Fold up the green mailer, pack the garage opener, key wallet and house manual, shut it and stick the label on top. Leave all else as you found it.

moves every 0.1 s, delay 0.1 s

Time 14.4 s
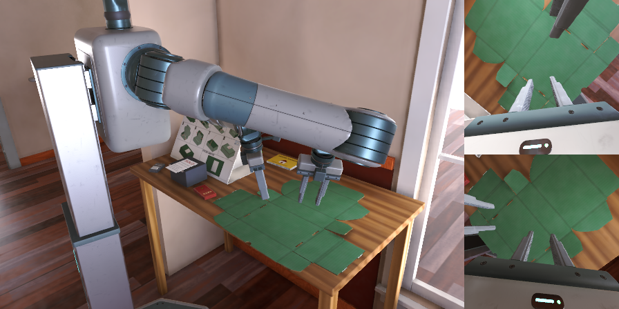C523 R556658510487595527599515494045e559563413 L521656520521598506494507400045e478601595

R487505502505479497500 L487502478508521498500
R487504502505480498500e501501503 L487502478508521498500e516491483
R487504502505480498500 L487502477508520499500
R488504503505480497500 L487502477508520499500
R488504503505479497500 L487502477507520499500
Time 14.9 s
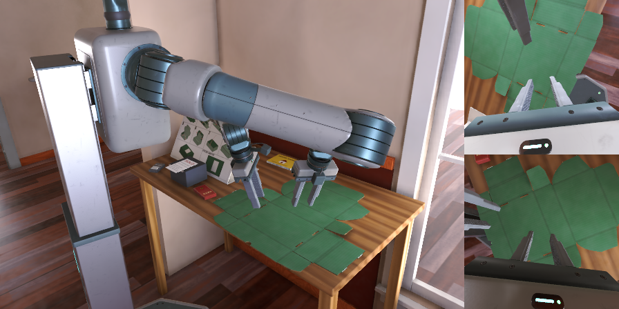C523 R551660511482594529596510527045e559564414 L515657510527596510464520409045e484598586

R487504503504479497500 L487502478507521499500
R487504502504480497500 L487502477507521499500
R487506502504480497500 L486505477508521499500
R487510502505480497500 L485509475508520498500
R489523502504482498500 L483522475508517498500
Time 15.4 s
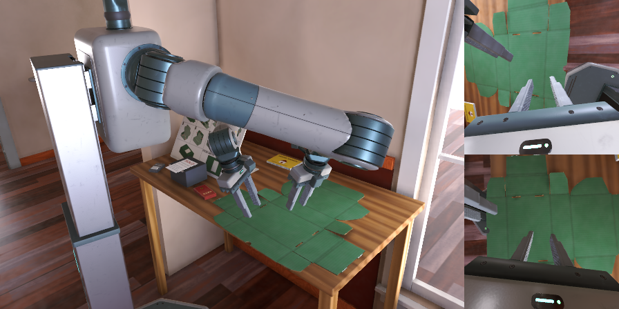C523 R546663512477593529583503556045e559566416 L510660499533594512438531428045e489596576

R491534501503486498500e499517513 L481532476507513497500e501510468
R494529501 L485528484505508498500
R497515500501497499500 L492514492
hold
hold
